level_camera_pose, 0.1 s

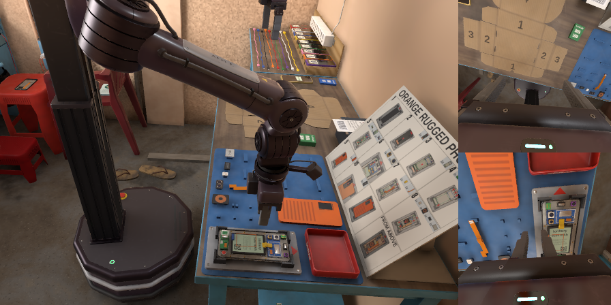R 111 548 500, 0 100 0, -1 0 -100, 23. L 149 292 1056, 0 100 0, 16 0 -99, 110. Base. Camera 607, 4 60 80, 100 -6 0
R528637375500600500499500400023 L537573514500600500516500401110 B500500500

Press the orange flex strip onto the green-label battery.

R526637390500600500501500400023
